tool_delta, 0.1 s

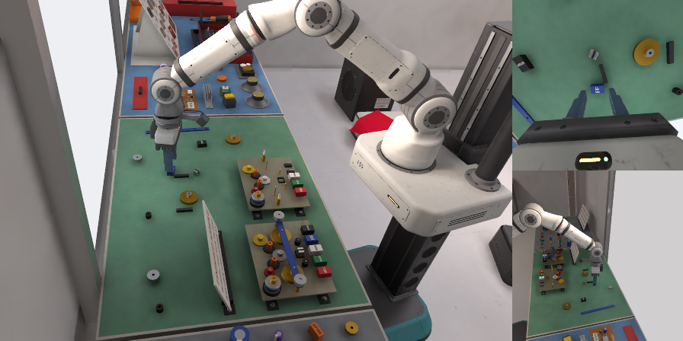R -158 689 857, 1 100 0, -3 0 -100, 41. Base. Camera 730, 7 63 77, 99 -10 0

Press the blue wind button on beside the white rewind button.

R500500501500500500500 B500500500
